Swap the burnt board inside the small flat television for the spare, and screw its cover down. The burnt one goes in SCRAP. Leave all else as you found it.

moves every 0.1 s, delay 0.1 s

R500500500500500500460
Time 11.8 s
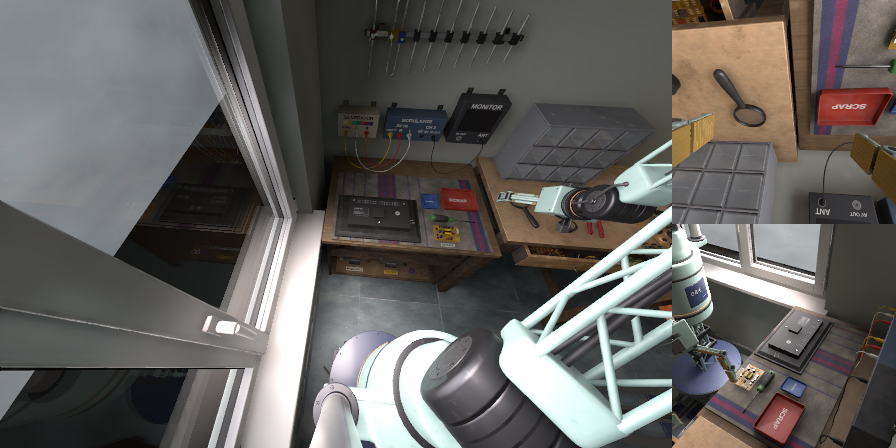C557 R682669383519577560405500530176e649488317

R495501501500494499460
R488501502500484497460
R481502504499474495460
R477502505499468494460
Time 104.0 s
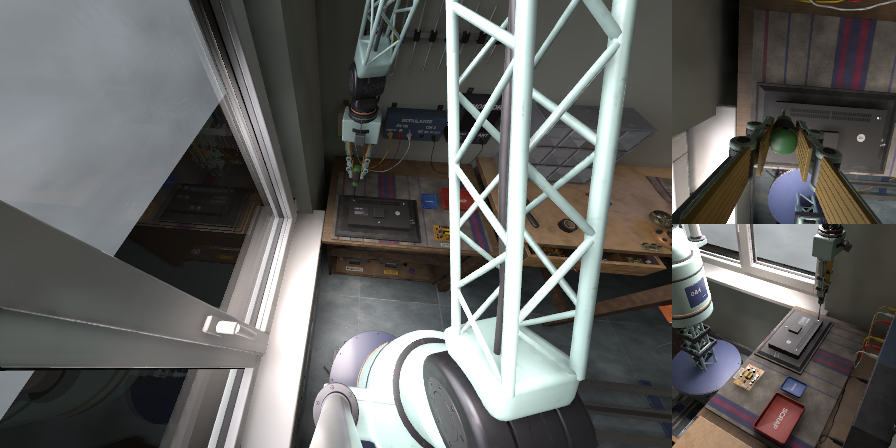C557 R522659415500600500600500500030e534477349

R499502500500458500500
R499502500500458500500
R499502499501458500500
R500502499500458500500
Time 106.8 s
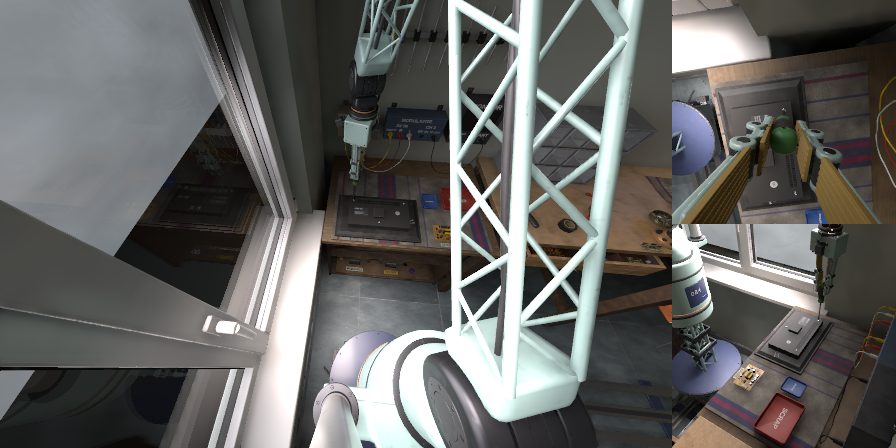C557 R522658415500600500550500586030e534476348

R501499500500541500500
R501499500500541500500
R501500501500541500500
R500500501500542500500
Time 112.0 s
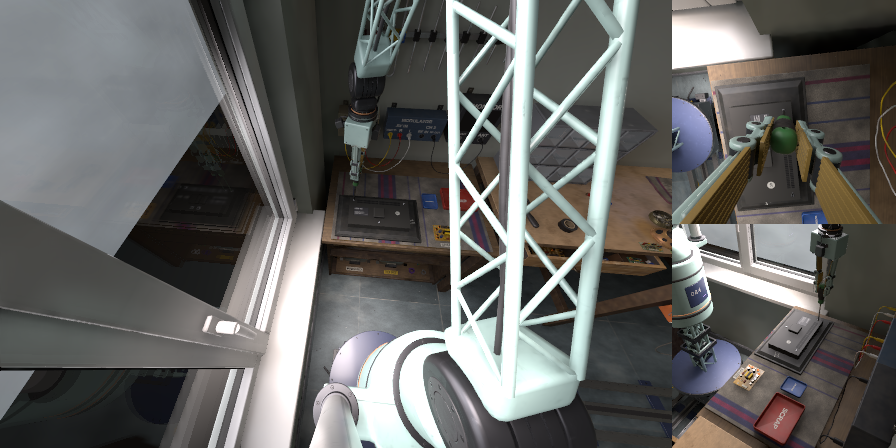C557 R522659415500600500518500598030e534477349

R500502499500458500500
R500502499500457500500
R500502499500457500500
R500502500500461500500
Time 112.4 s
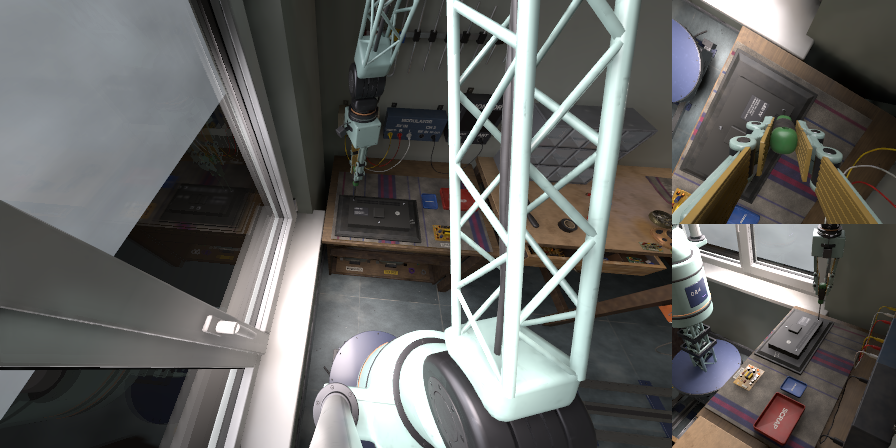C557 R522659414500600500457500590030e534477349

R500502500500475500500
hold
hold
hold
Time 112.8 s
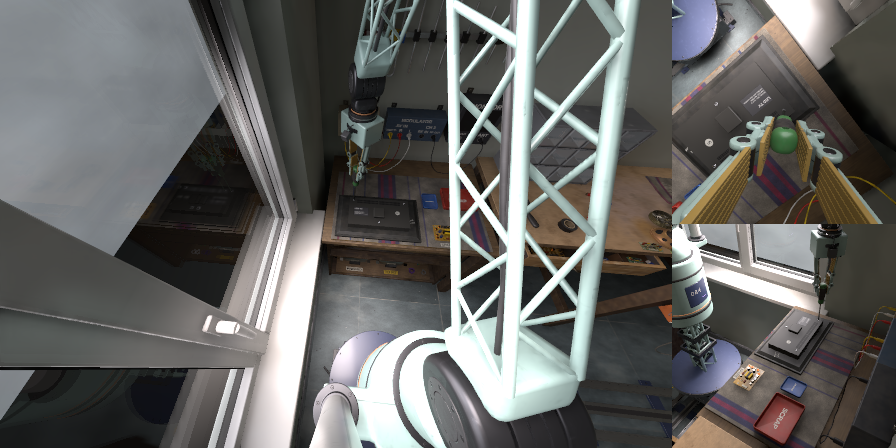C557 R522659414500600500439500579030e534477349

R500499500
R500496500500502500500
R500495500500517500500
R500497500500533500500
R500500501500540500500
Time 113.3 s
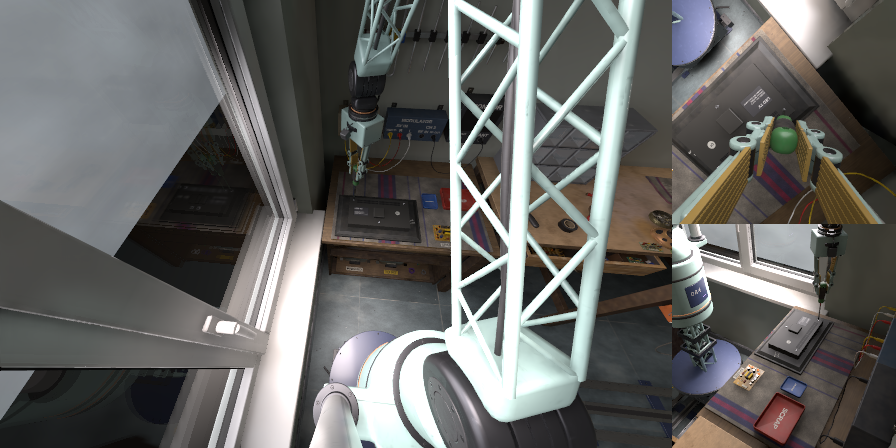C557 R522657414500600500454500589030e534476348

R500500501500541500500
R500500501500541500500
R500499501500541500500
R500500501500541500500
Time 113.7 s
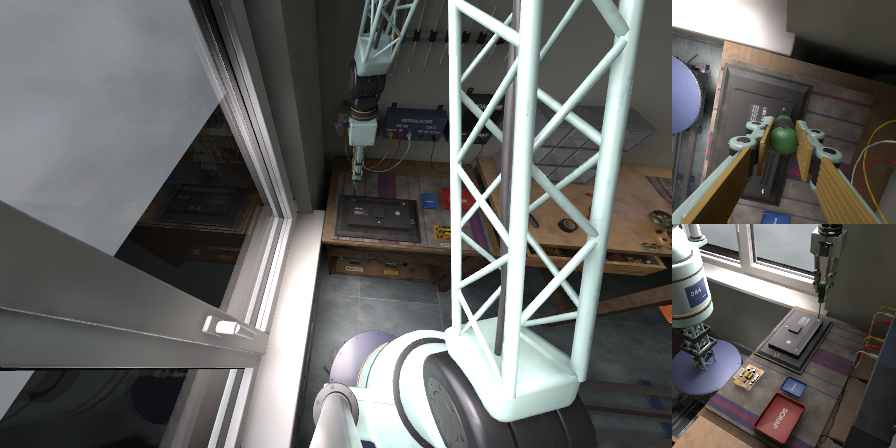C557 R522658415500600500514500599030e534476348

R500500500500541500500
R500500500500542500500
R500499501500542500500
R501500501500541500500
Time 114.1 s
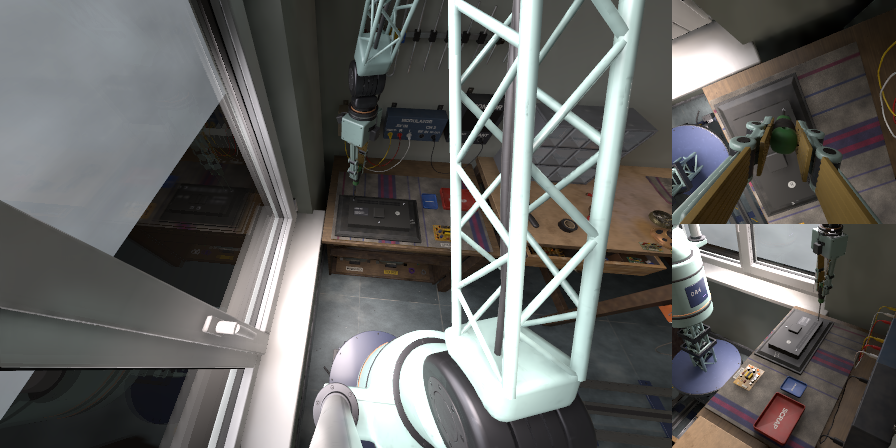C557 R522657415500600500569500572030e534476348

R501500500500541500500
R501500500500541500500
R500499500500541500500
R500500501500541500500
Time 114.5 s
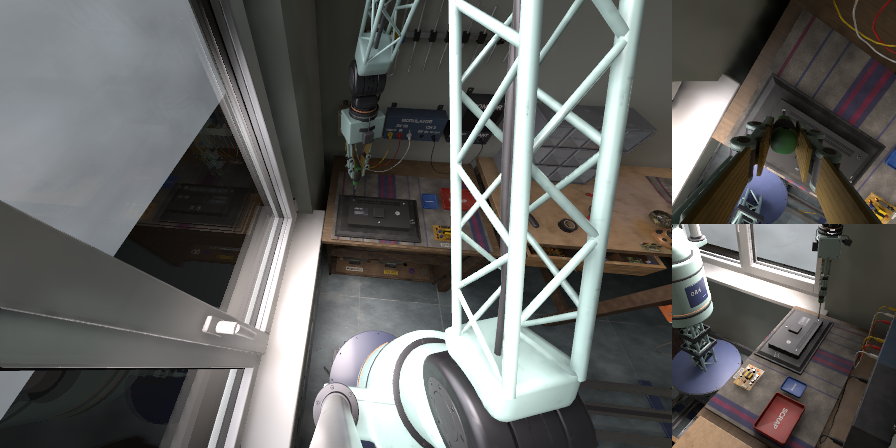C557 R522657415500600500598500518030e534476348

R501500500500541500500
R501500500500542500500
R501500499500542500500
R501500499500542500500
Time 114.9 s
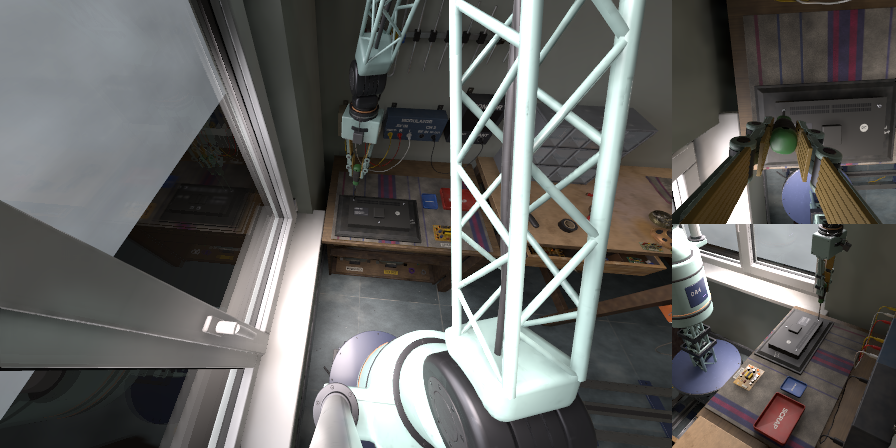C557 R522658415500600500590500457030e535476348

R501500500500541500500
R500499500500541500500
R500499499500542500500
R500500499500542500500
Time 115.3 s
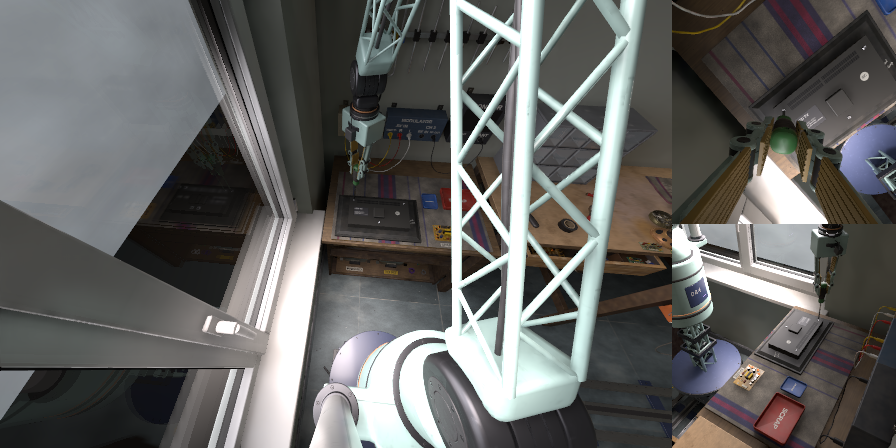C557 R523658415500600500555500417030e535476348

R500500499500541500500
R500500499500541500500
R500500499500541500500
R500500500500541500500
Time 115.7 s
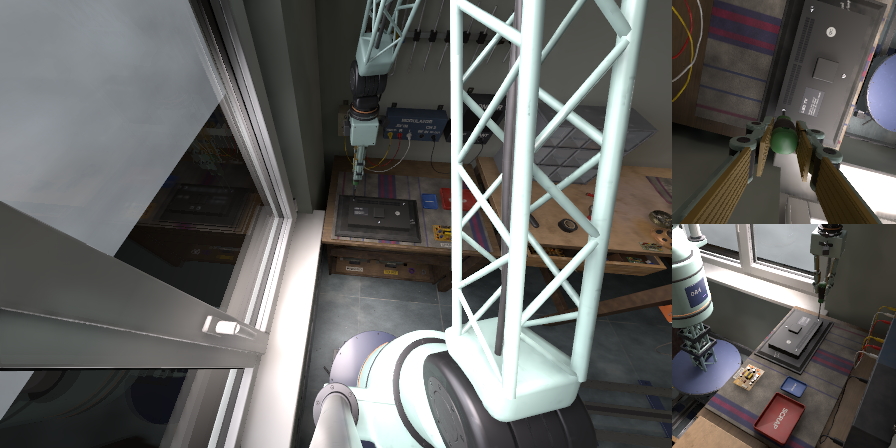C557 R523657415500600500488500401030e535476348

R500500500500542500500
R500499499500542500500
R499500499500541500500
R499502499500541500500
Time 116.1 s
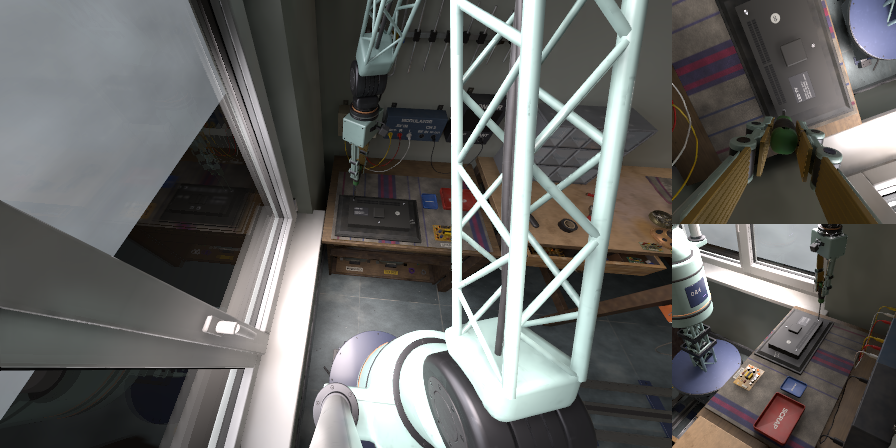C557 R523657414500600500432500427030e535476348

R500504500500531500500
R500505500500511500500
R500504500500490500500
R500502500500472500500
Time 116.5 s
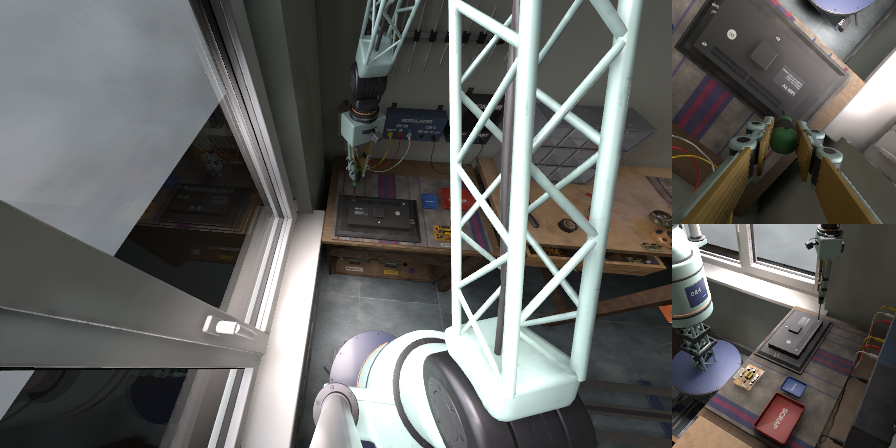C557 R522659414500600500412500452030e535477349

R501502500500461500500
R501502501500458500500
R500502501500458500500
R500502501500458500500
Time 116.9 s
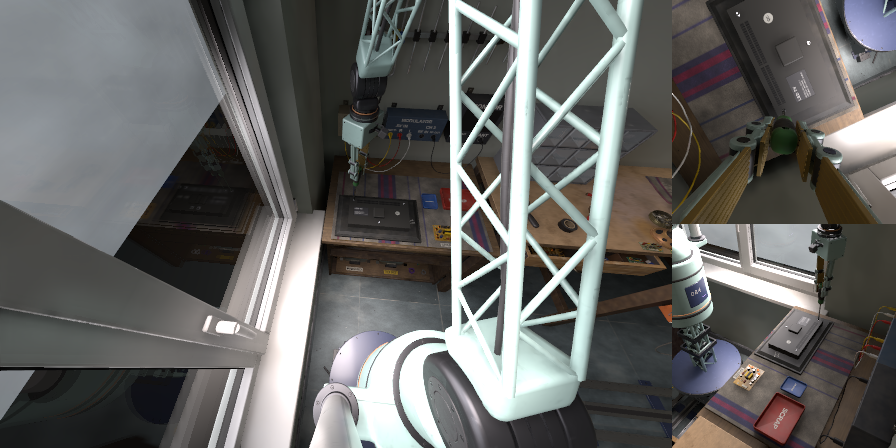C557 R523659415500600500451500413030e535477349

R500502500501458500500
R500502500501458500500
R500502501500458500500
R500502502500458500500
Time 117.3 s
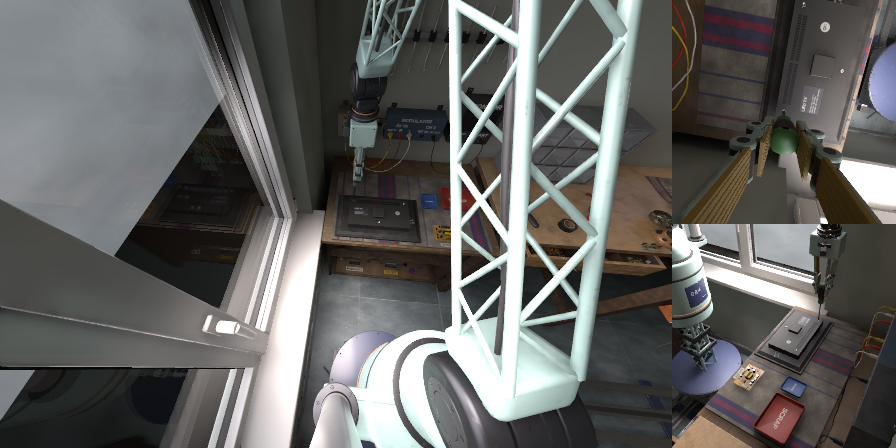C557 R523659415500600500503500400030e535477349

R500502501500458500500
R500502500501458500500
R499502501500458500500
R499502500500458500500
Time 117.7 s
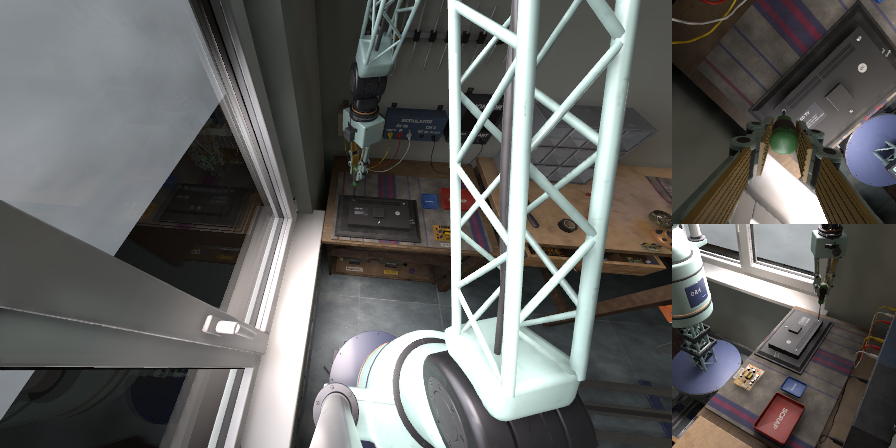C557 R523659415500600500566500425030e535477349

R499502501500458500500
R499502500501458500500
R499502500500458500500
R499502500500458500500
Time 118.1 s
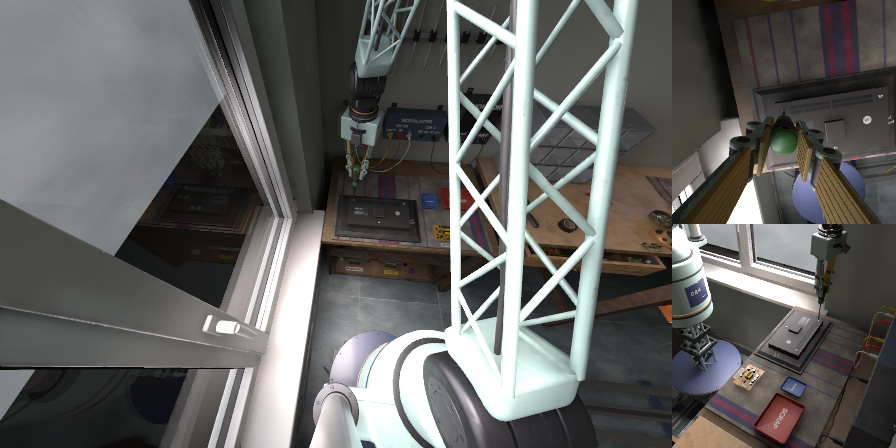C557 R522659415500600500595500470030e534477349

R500502500500458500500
R500502500500458501500
R499502500500458500500
R499502500500458500500
